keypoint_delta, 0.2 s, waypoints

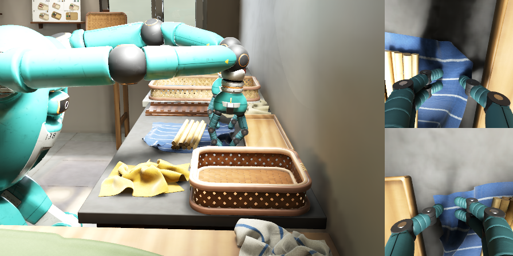R 93 373 1150, -8 100 0, -100 -8 5, 17, tips 0 -17 145, 12 17 147, -12 17 146. L 98 368 1341, -7 100 0, 100 7 -6, 25, tips 0 25 148, 12 -17 147, -12 -17 147. Base. Camera 391, 0 27 96, 100 0 0

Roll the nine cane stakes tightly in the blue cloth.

R500501499504501501495500501t500499501i500500500m500500500 L501503498500499500509501500t500498499i500500500m500500500 B500500500
